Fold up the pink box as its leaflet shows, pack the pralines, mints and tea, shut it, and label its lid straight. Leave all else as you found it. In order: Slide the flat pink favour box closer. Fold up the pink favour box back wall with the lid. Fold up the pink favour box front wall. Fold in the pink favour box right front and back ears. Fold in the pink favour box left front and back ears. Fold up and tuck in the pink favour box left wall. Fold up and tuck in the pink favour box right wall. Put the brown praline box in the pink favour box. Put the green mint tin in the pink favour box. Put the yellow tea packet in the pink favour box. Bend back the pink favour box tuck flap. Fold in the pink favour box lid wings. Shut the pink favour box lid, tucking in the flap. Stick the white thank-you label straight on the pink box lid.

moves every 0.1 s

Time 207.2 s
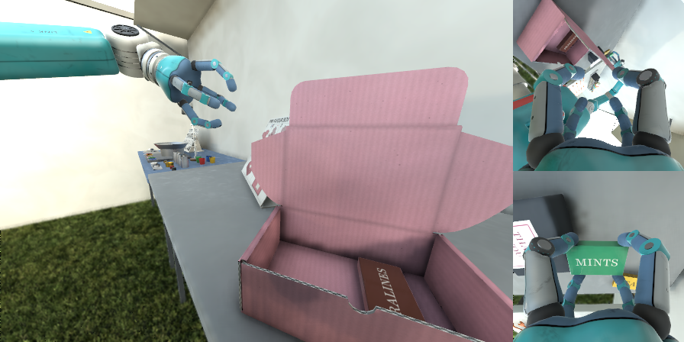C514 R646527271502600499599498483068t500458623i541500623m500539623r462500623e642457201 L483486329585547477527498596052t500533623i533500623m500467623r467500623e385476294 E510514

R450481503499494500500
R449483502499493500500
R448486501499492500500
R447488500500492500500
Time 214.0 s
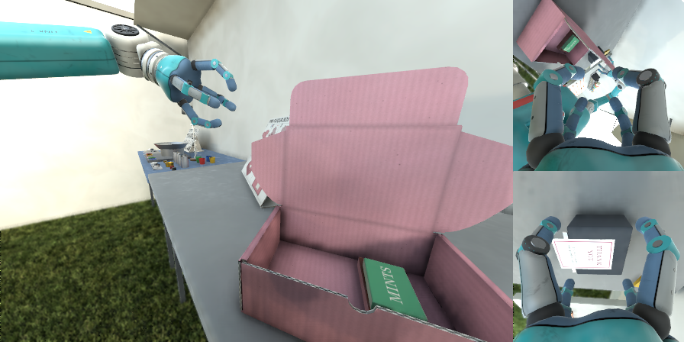C514 R622521262502600493600497491119t500434623i566500623m500566623r435500623e641454199 L483486329585547477527498596052t500533623i533500623m500467623r467500623e385476294 E510514

R552503492501507499500
R552504492501507499500
R551505492501507500500
R552507492501507500500
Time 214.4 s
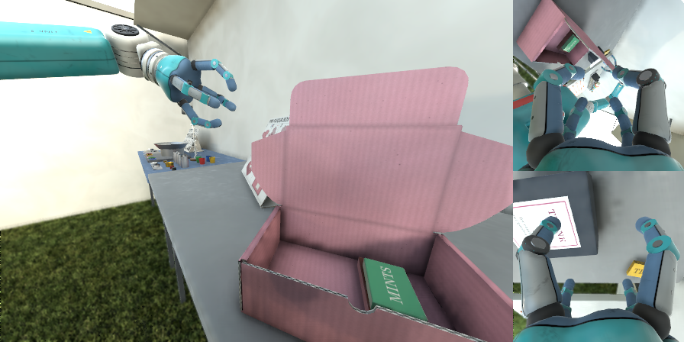C514 R645523259502600494598497481119t500434623i566500623m500566623r435500623e638448193 L483486329585547477527498596052t500533623i533500623m500467623r467500623e385476294 E510514

R552509492501507500500
R551510492502507500500
R550512492502507500500
R550514491502507500500
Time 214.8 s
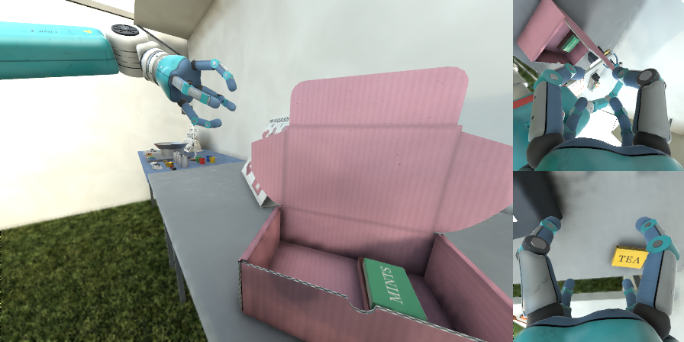C514 R667529255501600496596498471119t500434623i566500623m500566623r435500623e639450194 L483486329585547477527498596052t500533623i533500623m500467623r467500623e385476294 E510514

R549516490502507501500
R547518489502506501500
R541522490502505500500
R532523492502504500500
